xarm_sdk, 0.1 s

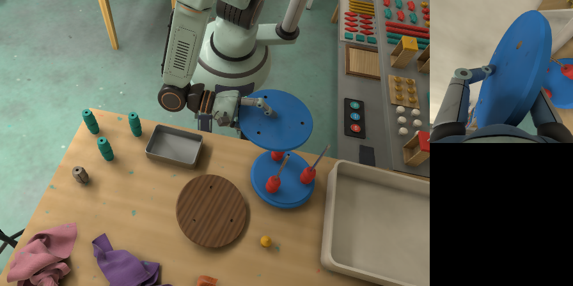R 379 14 310, 34 94 -9, -4 -8 -100, 3, tips 0 -18 145, 5 3 145, -3 3 146. Base. Camera 828 -226 962, -51 12 -85, 13 99 6
arm.set_servo_cartesian([378.6, 14.2, 309.9, -95.0, 0.4, -20.1])
arm.set_gripper_position(18)
arm.move_thumb(0.0, -17.7, 145.1)
arm.move_index(5.5, 3.1, 145.5)
arm.move_middle(-3.2, 3.1, 146.3)
base.move(0.0, 0.0, 0.0)

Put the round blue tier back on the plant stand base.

arm.set_servo_cartesian([397.9, 58.2, 305.7, -94.9, 0.4, -20.6])
arm.set_gripper_position(340)
arm.move_thumb(0.0, 20.8, 114.8)
arm.move_index(-37.4, -21.4, 88.4)
arm.move_middle(39.2, -22.4, 84.8)
